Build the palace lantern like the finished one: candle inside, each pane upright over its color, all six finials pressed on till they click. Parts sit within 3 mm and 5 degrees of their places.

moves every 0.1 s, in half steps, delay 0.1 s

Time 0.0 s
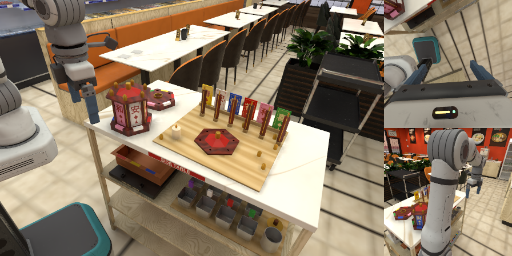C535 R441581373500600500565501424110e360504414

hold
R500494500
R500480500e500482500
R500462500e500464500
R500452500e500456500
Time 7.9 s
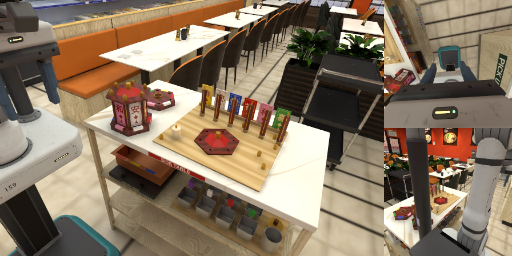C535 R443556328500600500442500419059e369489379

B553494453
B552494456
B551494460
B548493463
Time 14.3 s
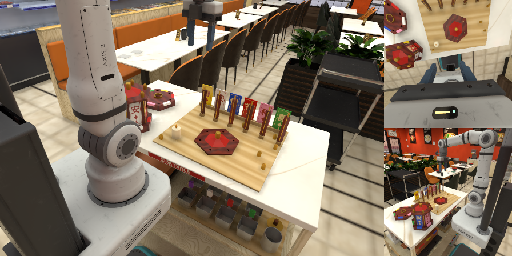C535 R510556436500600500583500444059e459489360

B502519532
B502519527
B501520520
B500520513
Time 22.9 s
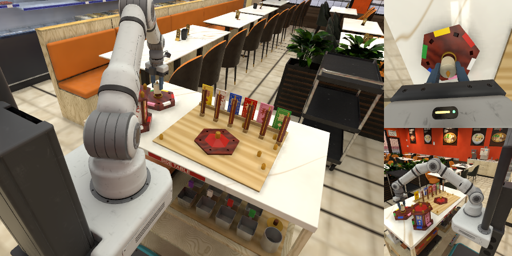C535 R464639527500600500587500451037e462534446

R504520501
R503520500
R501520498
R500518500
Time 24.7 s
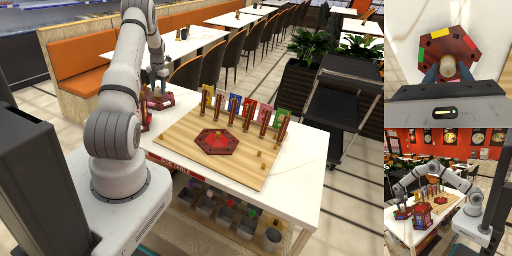C535 R465642526500600500587500451053e463535446

R508446497500494500500
R529442485500480500500
R553442469500462500500
R578450453498442499500
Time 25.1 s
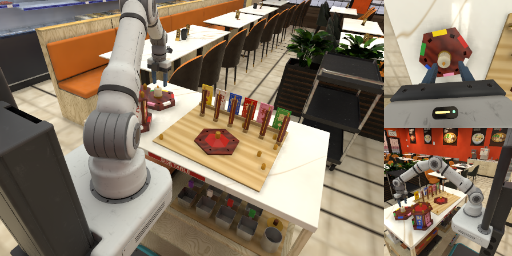C535 R471630523500600501594500465053e466528441

R593462445498428499482
R599468443498424499500
R601470442498424499500
R601470442498422499500
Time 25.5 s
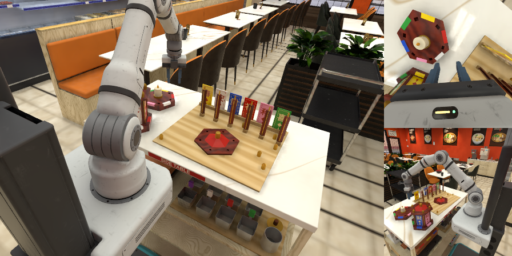C535 R492623511500600500598500519035e475519431

R599470443500422500500
R595470445500426500500
R588472447498432499500
R575478456498442499500
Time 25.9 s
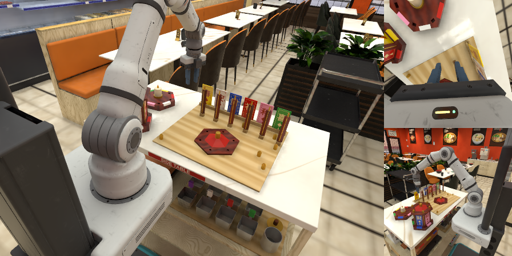C535 R510617501499600501578500563035e482514425

R559486466498454499500
R542496476498468499500
R527502484498480499500
R512504492501490498500
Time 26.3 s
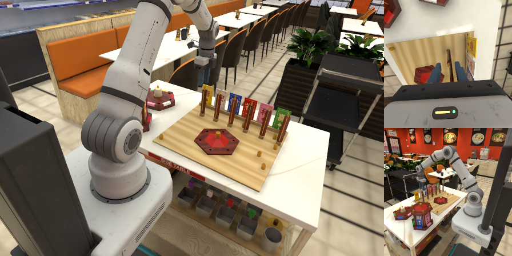C535 R522615494500600500554501584035e487512420

hold
R500498500500500500500
hold
hold
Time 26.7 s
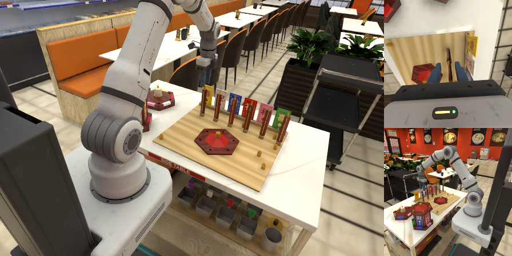C535 R523615494500600500553500585035e488512420

hold
hold
hold
R502522501
R502544504
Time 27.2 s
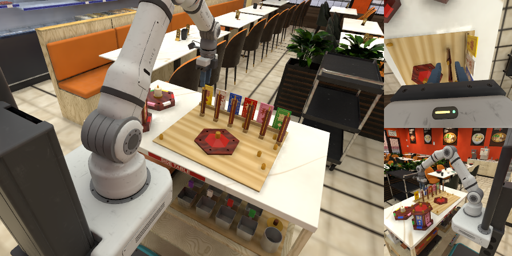C535 R523617494500600500553500585035e488513420

R502562504
R502566501
R500556500
R500538500
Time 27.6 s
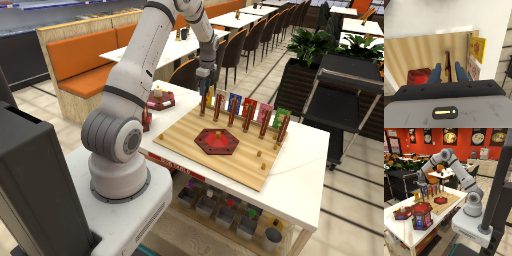C535 R523630494500600500553500585035e490518425

R500520500
hold
hold
hold
hold
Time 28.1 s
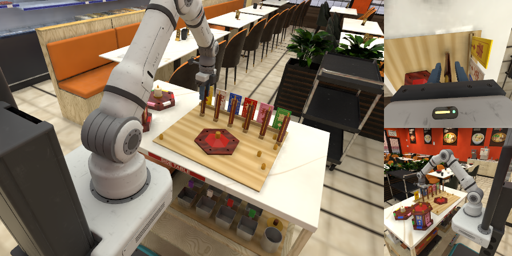C535 R523632494500600500553500585035e491519426

R500500500500500500472
hold
hold
hold
hold
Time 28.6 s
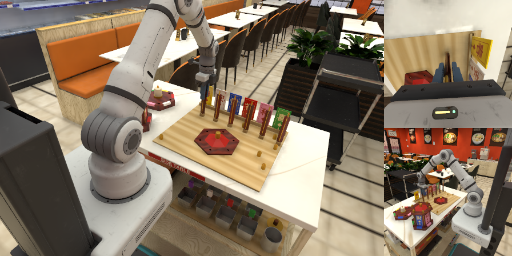C535 R523632494500600500553500585015e491519426

R500498500
hold
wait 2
R500482500
R500462500
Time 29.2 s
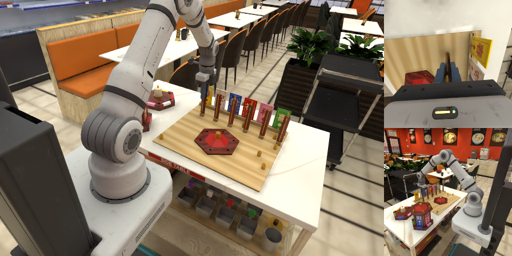C535 R523632494500600500553500585014e491518426

R496452499
R486450498500504500500
R467442498500512500500
R450434499500522500500
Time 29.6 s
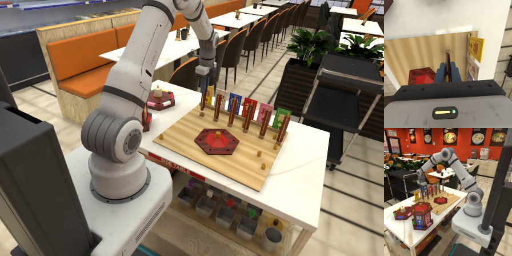C535 R521622494500600500555500584014e487513421

R427440511500534500500
R408454526500544500500
R396468540500550500500
R391476546502554501500
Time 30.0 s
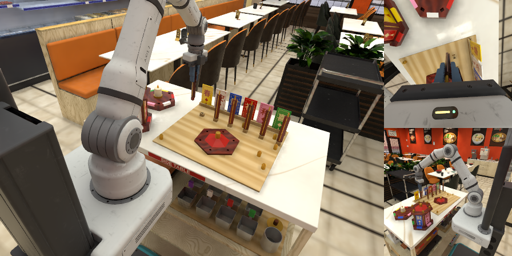C535 R507611497500600500572500569014e480509419

R391484549500556503500
R393490553500556503500
R392494557500556500500
R392496557500558500500
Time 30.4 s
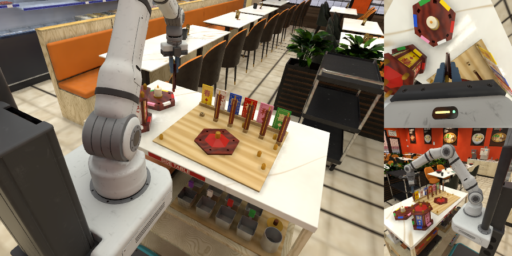C535 R481607509500600500595500530014e468512425

R395502557502558501500
R399508558502556501500
R412520559502548501500
R429532555502540501500
